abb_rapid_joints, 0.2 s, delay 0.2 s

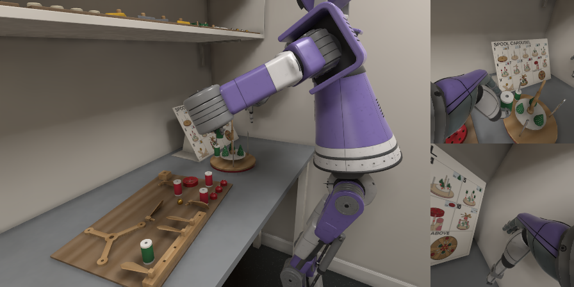R joints -63 132 30 108 25 -79 140, 490 -400 171, 27 -32 -91, 59 -69 42, 96, tips 15 -12 123, 21 106 124, 4 106 125, -13 107 122. L joints 68 55 -79 122 38 -42 84, 421 44 197, -7 -56 -83, -99 12 0, 12, tips 16 -27 125, 16 -64 126, 6 -45 63, -10 -43 56. Torso joints 521. Base. Camera -135 899 501, 53 -78 -33, -84 -54 -4
T_ROB_R: MoveAbsJ [-63.5,132.1,30.1,107.8,25.1,-79.1,140.4], vmax, fine, tool0;
T_ROB_R: g_MoveTo 96.0;
T_ROB_R: Set_thumb [14.9,-12.1,123.0];
T_ROB_R: Set_index [21.1,105.7,124.2];
T_ROB_R: Set_middle [4.0,106.3,125.3];
T_ROB_R: Set_ring [-12.5,106.7,121.6];
T_ROB_L: MoveAbsJ [67.8,54.5,-79.3,121.8,38.5,-42.0,83.9], vmax, fine, tool0;
T_ROB_L: g_MoveTo 11.9;
T_ROB_L: Set_thumb [15.7,-27.2,124.6];
T_ROB_L: Set_index [15.6,-63.6,125.7];
T_ROB_L: Set_middle [6.2,-44.5,63.1];
T_ROB_L: Set_ring [-10.0,-43.3,55.5];
Set_torso [520.6];
Set_base [0.0,0.0,0.0];

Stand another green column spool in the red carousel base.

T_ROB_R: MoveAbsJ [-63.2,132.0,30.1,108.0,25.1,-79.2,140.4], vmax, fine, tool0;
T_ROB_R: Set_thumb [14.9,-12.0,123.1];
T_ROB_R: Set_index [21.1,105.6,124.2];
T_ROB_R: Set_ring [-12.6,106.7,121.6];
T_ROB_L: MoveAbsJ [63.6,48.1,-79.0,127.4,28.4,-50.6,91.2], vmax, fine, tool0;
T_ROB_L: g_MoveTo 0.0;
T_ROB_L: Set_thumb [17.8,-43.2,120.5];
T_ROB_L: Set_index [17.9,-47.6,120.7];
T_ROB_L: Set_middle [6.2,-44.6,63.1];
T_ROB_L: Set_ring [-10.0,-43.5,55.3];
Set_base [-0.1,0.2,0.0];
